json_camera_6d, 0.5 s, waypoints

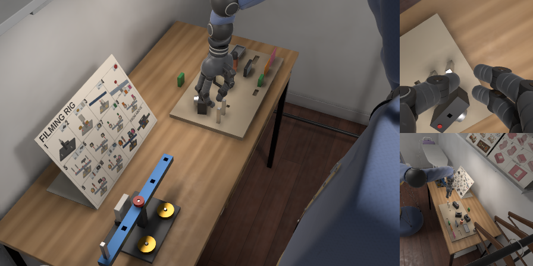R 50 -119 1476, -5 75 66, -85 32 -41, 16, tips 0 -20 177, 15 19 178, -15 19 178. Base. Camera 1156, 0 -68 -73
{"arm": {"position": [0.050, -0.119, 1.476], "rotation": [0.520, 0.586, -0.622, -0.853, 0.317, -0.415], "gripper": 0.016, "thumb": [0.000, -0.020, 0.177], "index": [0.015, 0.019, 0.178], "middle": [-0.015, 0.019, 0.178]}, "base": [0.000, 0.000, 0.000]}

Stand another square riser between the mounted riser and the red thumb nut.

{"arm": {"position": [0.086, -0.156, 1.541], "rotation": [0.519, 0.589, -0.619, -0.853, 0.320, -0.412], "gripper": 0.016, "thumb": [0.000, -0.020, 0.177], "index": [0.015, 0.018, 0.178], "middle": [-0.015, 0.018, 0.179]}, "base": [0.000, 0.000, 0.000]}
